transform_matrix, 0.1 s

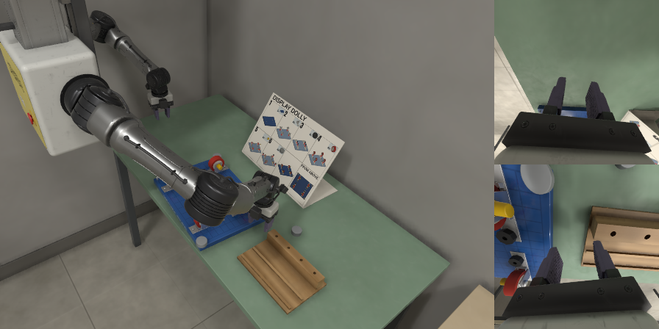R 418 -480 88, 0 1 -100, 28 -96 -1, 53. L 420 210 149, 0 0 -100, 98 -17 0, 36. Base. Camera -191 -1106 1052, 50 59 -63, 79 -61 6
right matrix: 0.959 0.283 0.000 0.418 0.283 -0.959 0.006 -0.480 0.002 -0.005 -1.000 0.088; gripper: 0.053
left matrix: 0.174 0.985 0.000 0.420 0.985 -0.174 0.000 0.210 0.000 0.000 -1.000 0.149; gripper: 0.036
base: 0.000 0.000 0.000

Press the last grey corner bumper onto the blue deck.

right matrix: 0.921 0.390 0.007 0.474 0.390 -0.921 0.002 -0.504 0.008 0.001 -1.000 0.087
left matrix: 0.174 0.985 -0.001 0.420 0.985 -0.174 0.000 0.210 0.000 0.000 -1.000 0.149
